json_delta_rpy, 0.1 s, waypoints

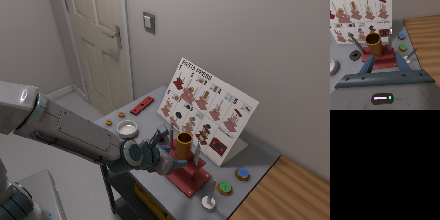R 531 -98 1053, 77 10 -63, 14 -99 1, 63. Camera 240 -465 1641, 43 63 -65, 84 -55 2

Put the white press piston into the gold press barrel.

{"arm": {"position": {"x": 19.3, "y": -73.9, "z": -10.4}, "rotation": {"roll": -0.5, "pitch": 6.3, "yaw": -4.3}, "grip": 0.52}}
